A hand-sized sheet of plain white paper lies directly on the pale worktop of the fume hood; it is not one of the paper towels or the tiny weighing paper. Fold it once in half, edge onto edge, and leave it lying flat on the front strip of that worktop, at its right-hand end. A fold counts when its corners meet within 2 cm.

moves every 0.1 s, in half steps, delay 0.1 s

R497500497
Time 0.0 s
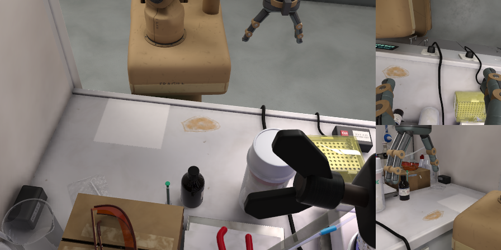C550 R553632427500600500600500504106t500437622i510562623m490562623e507570454

R482506494t500506500i500494500m500494500
R457514486500502500500t500512500i500489500m500489500
R434520479500504500500i500489500m500489500
R416524476500506500500t500509500
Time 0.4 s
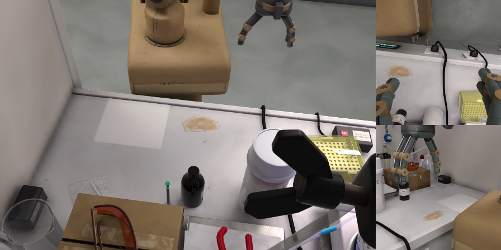C550 R547634425500600500600500503096t500445623i510554624m490554624e505569455

R408528472500506500500t500508502i500494501m500494501
R406530470500506500500t500497500i500499500m500499500
R408530472500506503500t500499499i500498499m500498499
R406530470500506503500t500499498i500499499m500499499
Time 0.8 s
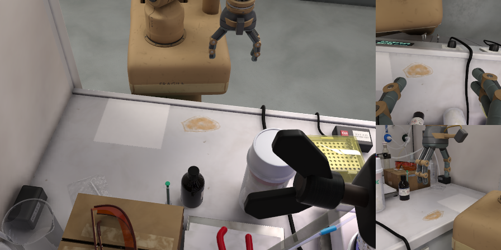C550 R528640419501600500600499499085t500450624i510549624m490549624e495566457

R406530470500506503500t500503500i500498500m500498500
R406528470500506503500t500519501i500486501m500486501
R406528470498506501500t500501500i500499500m500499500
R406530470498506501500t500498499i500502499m500502499
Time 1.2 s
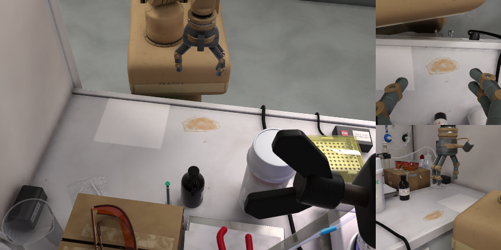C550 R508647414501600500600499494071t500458624i510542624m490542624e491566458

R406530470500506503500
R406530470500506503500
R405530472500506503500i500502500m500502500
R405530472500506503500
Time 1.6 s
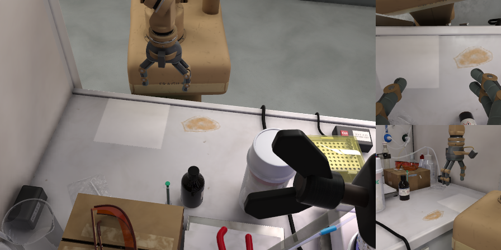C550 R488653408501600500599499489081t500452622i510547623m490547623e488567453

R416526473500506503500
R433520477500504503500
R457514486
R481506492
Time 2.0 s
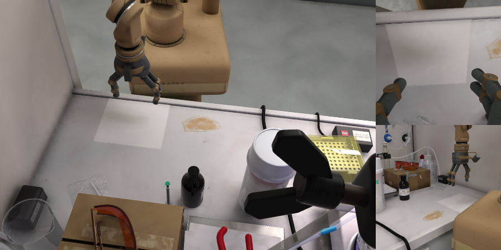C550 R472658403501600501599499486082t500451622i510548623m490548623e483569445

hold
hold
hold
R499500498500502500500
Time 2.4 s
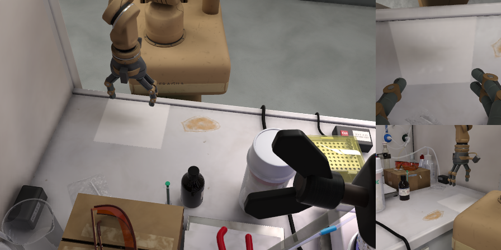C550 R471659403500600500599500486082t500451622i510548623m490548623e482570443

R497504500
R497518500500500500500
R496532501
R493544501500498500500
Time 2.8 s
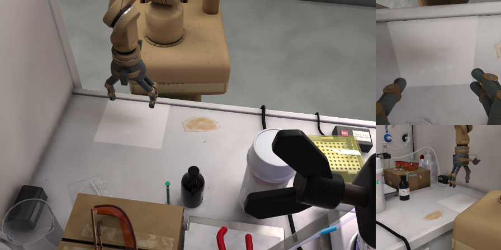C550 R471661403500600500599500485082t500451622i510548623m490548623e482570443

R493552501
R494554502
R494552502
R493544501
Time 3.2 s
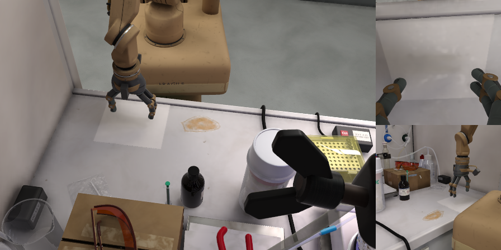C550 R469673404500600500599500486082t500451622i510548623m490548623e479574436

R493532501500498500500
R496516501
hold
hold
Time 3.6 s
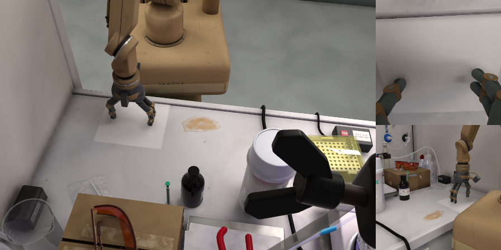C550 R469678404500600500599500487082t500451622i510548623m490548623e477577432

hold
hold
hold
R497500497
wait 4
R499504498
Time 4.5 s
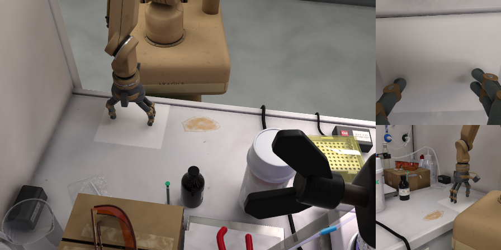C550 R469678404500600500599500487082t500451622i510548623m490548623e477577432

R499506498
R497506500
R497506500
R499506498
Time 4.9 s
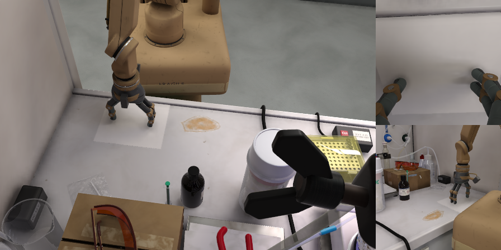C550 R468679404500600500599500487082t500451622i510548623m490548623e477578431

R499506498
R499506498
R499506498
R499506498
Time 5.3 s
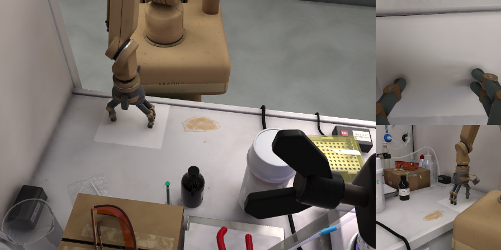C550 R468681404500600500599500487082t500451622i510548623m490548623e477579430

R499500498
hold
hold
hold
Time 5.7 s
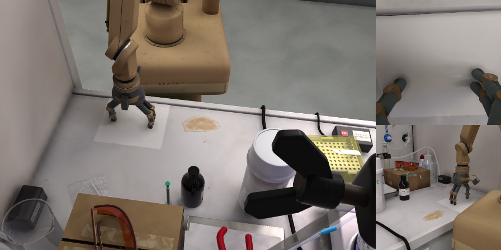C550 R469681404500600500599500487082t500451622i510548623m490548623e477579430

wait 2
R497502500
hold
R497502497
R498502494
R497502490
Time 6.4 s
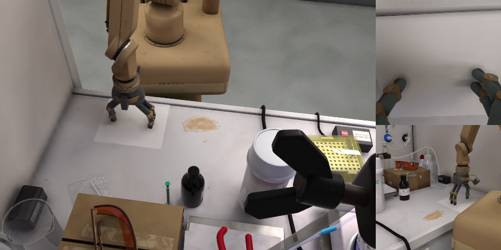C550 R468681403500600500599500487083t500451622i510548623m490548623e477579430

R497502487i500499500
R497502487m500499500
R497502490
R497502493
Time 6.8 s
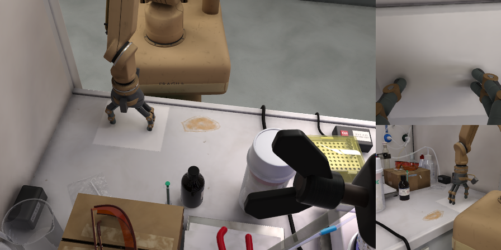C550 R468681401500600500599500487082t500452622i510548623m490548623e477580429

hold
Rm500499501
R499502498
Rt500506500i500494500m500494500
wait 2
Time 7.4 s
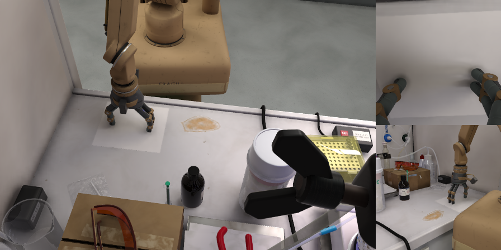C550 R468681401500600500599500487081t500452622i510547623m490548623e477580429

hold
hold
hold
hold
hold
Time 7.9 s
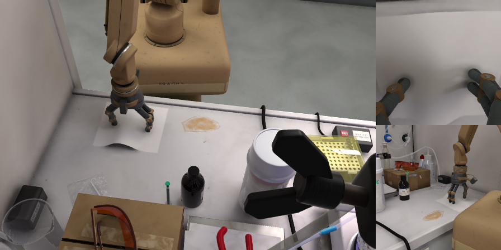C550 R468681401500600500599500487073t500457622i510543623m490544623e477580429

hold
hold
Rt500508500i500491500m500491500
hold
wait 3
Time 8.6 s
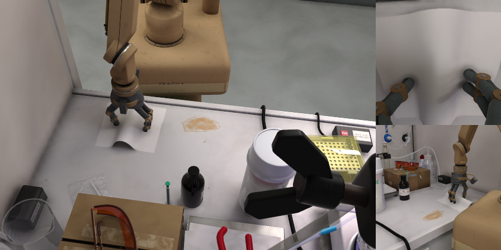C550 R468681401500600500599500487060t500463622i510537623m490537623e477580429

hold
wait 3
Rt500508500i500492500m500492500
hold
hold
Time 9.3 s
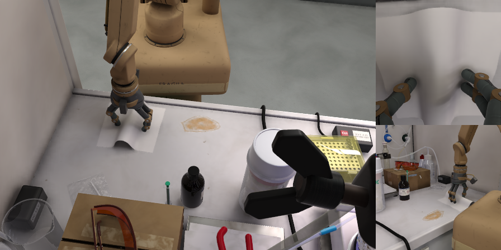C550 R468681401500600500599500487053t500466622i510534623m490533623e477580429

Rm500496501
Rt500502500
hold
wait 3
Rt500509500i500491500m500490500
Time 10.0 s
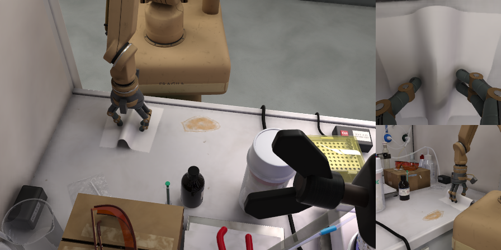C550 R468681401500600500599500487044t500471622i510529623m490529623e477580429

hold
hold
hold
hold
